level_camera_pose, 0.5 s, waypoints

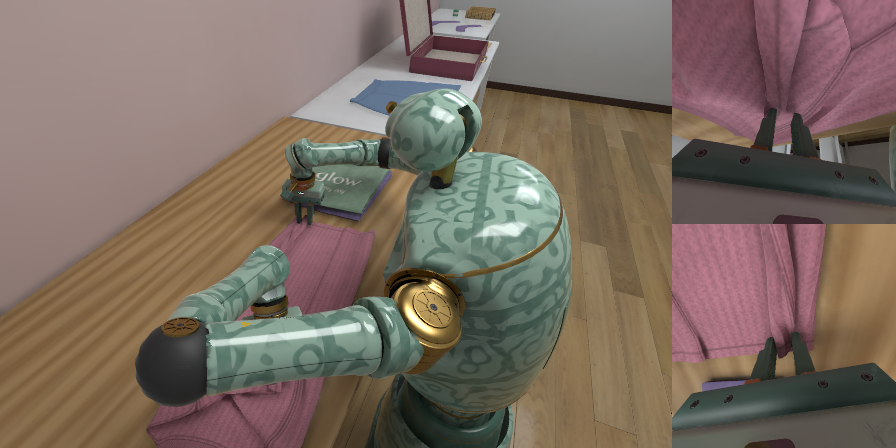R -82 703 943, 0 100 -1, -97 1 22, 22. L -96 692 432, 13 88 -45, 96 0 28, 22. Base. Camera 725, 1 61 80, 100 -2 0
R479676486500600499403501522022 L476673358513588455596500528022 B500500500

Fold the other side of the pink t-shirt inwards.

R491675483501600499403501522025 L483673360513588455596500528025
